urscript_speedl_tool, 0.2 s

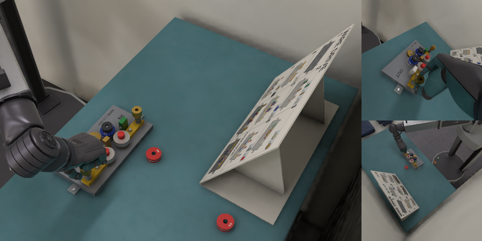R -209 817 532, 1 100 -1, 50 1 87, 12, tips 15 26 122, 15 70 123, 6 36 86, -9 31 79, -18 32 70. Base. Camera 890, 1 77 63, 100 -1 0

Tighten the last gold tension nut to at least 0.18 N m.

speedl(in_tool([-0.002, -0.002, 0.005, 0.00, 0.00, 0.00]), a=5)
rq_move(235)
set_thumb([0.000, 0.000, 0.000])
set_index([0.000, 0.000, 0.000])
set_middle([0.000, 0.000, 0.000])
set_ring([0.000, 0.000, 0.000])
set_little([0.000, 0.000, 0.000])
set_base([0.000, 0.000, 0.00])
